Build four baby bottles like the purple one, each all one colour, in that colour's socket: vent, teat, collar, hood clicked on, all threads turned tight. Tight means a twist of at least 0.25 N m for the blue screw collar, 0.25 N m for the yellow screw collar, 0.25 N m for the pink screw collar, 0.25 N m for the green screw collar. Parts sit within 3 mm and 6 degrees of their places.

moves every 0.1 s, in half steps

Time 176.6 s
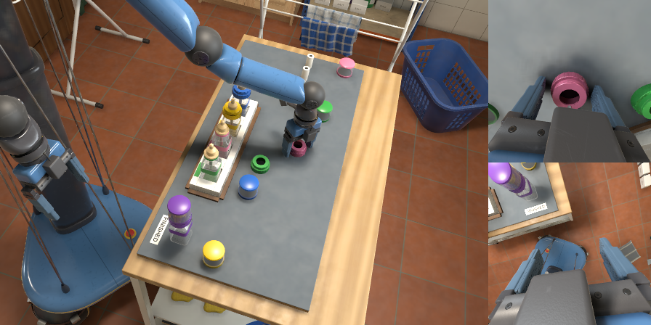C553 R420715380530595487461500408094e343707412 L559775470500600500413500451076e485685476

L500498500
hold
hold
hold
hold
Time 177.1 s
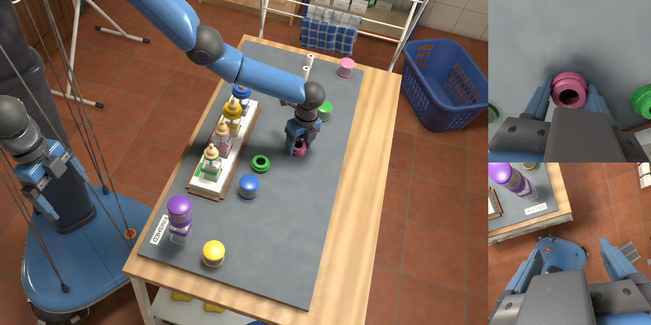C553 R420715380530595487461500408094e343707412 L559775470500600500413500451056e486685476

L489470499500490500500
L475442495500476500500
L456434493500458500500
L443438491500444500500
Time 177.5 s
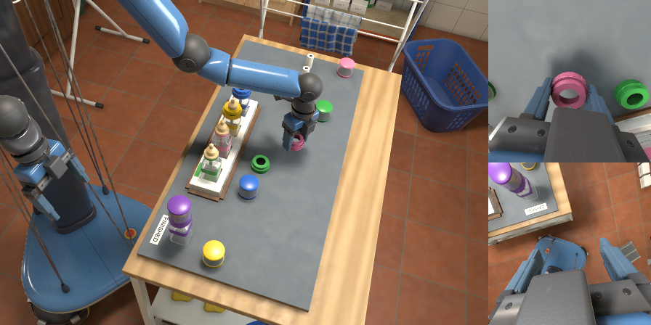C553 R420715380530595487461500408094e343707412 L554765470501600500423500436056e475693476

L437444490500438500500
L437448490501436503500
L437452490501436503500
L437452490499436502500
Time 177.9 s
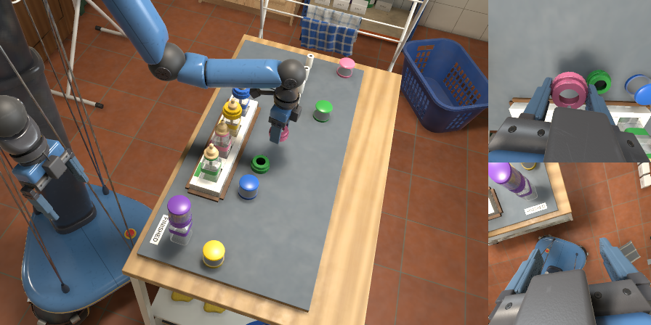C553 R419715380530595487461500408094e343707412 L540753467500600500462501408056e460700476

L437450490499436502500
L437450490500436500500
L437450490500436500500
L439450491498436499500
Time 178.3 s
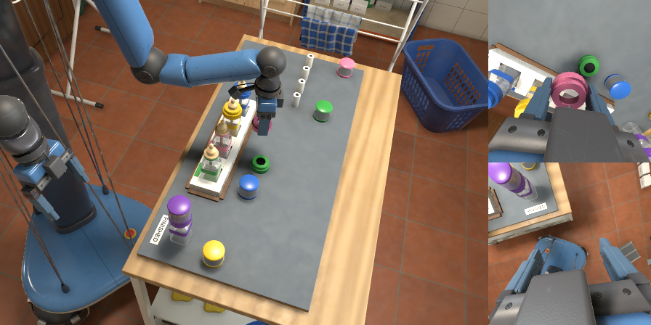C553 R420715380530595487461500408094e343707412 L526742465501600500510500400056e449704476

L440450489496438491500
L441452490494440483500
L440454492489440482500
L439454491486440483500
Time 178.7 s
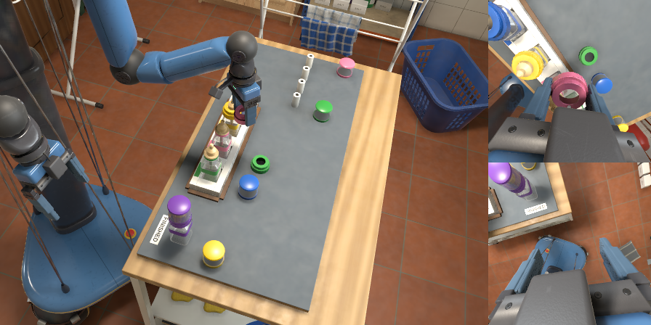C553 R420715380530595487461500408094e343707412 L513732463512599497553491416056e435707478

L440460489486440488500
L441474490487442495500
L458508493493458505500
L480538495499476513500
